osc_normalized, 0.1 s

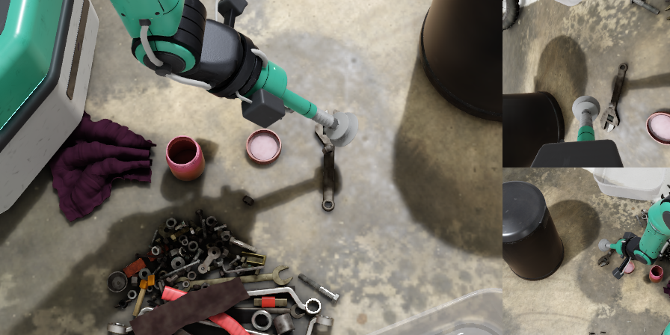R 609 -78 70, 67 -3 -74, -71 -30 -63, 40. Camera 570 -417 895, -8 32 -94, 99 9 -5

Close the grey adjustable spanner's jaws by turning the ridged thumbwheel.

[0.004, 0.019, -0.027, 0.071, -0.060, -0.051, -1.00]
